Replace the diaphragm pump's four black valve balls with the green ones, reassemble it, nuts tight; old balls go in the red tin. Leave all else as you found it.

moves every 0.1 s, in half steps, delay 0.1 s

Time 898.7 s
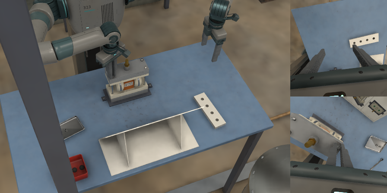C554 R475838526500600500431499428012e395778500 L586829558500600500536500407098e607785637

R498500502500586498500
R498500502500620498500e492466511
R498500502500632500500
R498500502500636500500
R498500502500636500500e496462516
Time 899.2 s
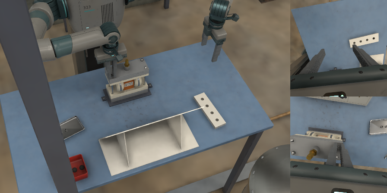C554 R475838526500600500401500484012e393772502 L586829558500600500536500407098e607785637

R498500502498636500500
R498500502498636500500
R498500502498638500500e497460518
R498500502498638500500
R498500502498638500500e499456520
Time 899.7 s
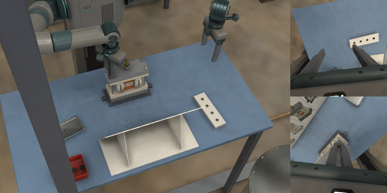C554 R474838526500600500423500564012e393765505 L586829558500600500536500407098e607785637

R498500500498636500500
R498500500498636500500e503454523
R498500500498636500500
R498500500498636500500
R498500500498636500500e506452529
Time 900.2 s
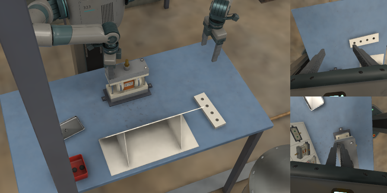C554 R474838526499600500509500600012e393756509 L586829558500600500536500407098e607785637

R498500500498636500500
R498500500498638500500
R498500500498638500500e513448538
R498500500498638500500
R498500498498636500500
